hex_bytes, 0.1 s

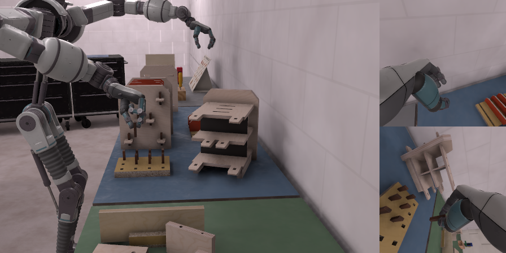R -207 368 1391, 13 77 -62, 98 -19 -4, 0, tips 22 46 153, 26 70 154, 9 56 79. L 85 150 2380, 3 88 -47, -100 1 -5, 42, tips 21 -27 153, 34 -89 154, 9 -89 154. Base. Camera 565, 0 26 96, 100 1 0

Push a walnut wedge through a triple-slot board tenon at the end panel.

7E78F774D7FF7F7838FFF800800800800800800800800800800800800800800800A53800800800800800800800800800800800800
